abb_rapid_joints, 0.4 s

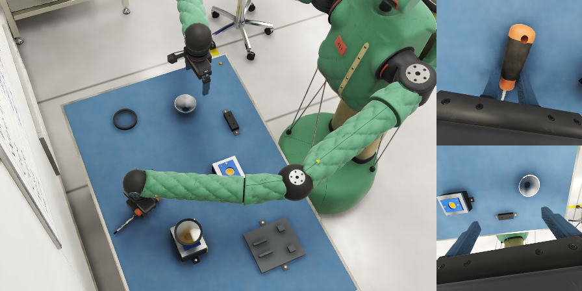R joints 98 41 -79 109 -80 103 -110, 714 -131 300, 0 0 -100, 0 -100 0, 110. L joints 82 14 -83 47 80 -88 49, 1049 94 16, 0 0 -100, -28 96 0, 28. Torso joints 580. Base. Camera 1253 829 1766, -28 -41 -87, -87 49 5
T_ROB_R: MoveAbsJ [97.6,41.2,-78.6,109.1,-79.7,103.0,-110.4], vmax, fine, tool0;
T_ROB_R: g_MoveTo 110.0;
T_ROB_L: MoveAbsJ [81.7,13.9,-82.7,47.4,80.2,-87.9,49.5], vmax, fine, tool0;
T_ROB_L: g_MoveTo 28.2;
Set_torso [579.8];
Set_base [0.0,0.0,0.0];

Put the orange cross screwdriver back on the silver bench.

T_ROB_L: MoveAbsJ [81.7,13.9,-82.7,47.5,80.2,-88.0,49.5], vmax, fine, tool0;
T_ROB_L: g_MoveTo 45.5;
